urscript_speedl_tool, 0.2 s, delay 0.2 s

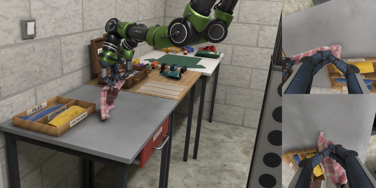R -77 404 1420, -8 99 -10, 91 3 -42, 0, tips 0 -6 145, 12 6 147, -12 6 146. L -115 390 1265, 11 98 16, -59 19 -79, 0, tips 0 5 145, 12 -4 146, -12 -4 147. Base. Camera 1381, 2 33 94, 100 -5 0

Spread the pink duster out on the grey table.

speedl(in_tool([-0.018, 0.058, 0.043, 0.00, 0.00, 0.00]), a=5) # right
rq_move(255) # right
set_thumb([0.000, 0.000, 0.000]) # right
set_index([0.000, 0.000, 0.000]) # right
set_middle([0.000, 0.000, 0.000]) # right
speedl(in_tool([0.062, 0.021, 0.041, 0.00, -0.01, -0.07]), a=5) # left
rq_move(255) # left
set_thumb([0.000, 0.000, 0.000]) # left
set_index([0.000, 0.000, 0.000]) # left
set_middle([0.000, 0.000, 0.000]) # left
set_base([0.000, 0.000, 0.00])
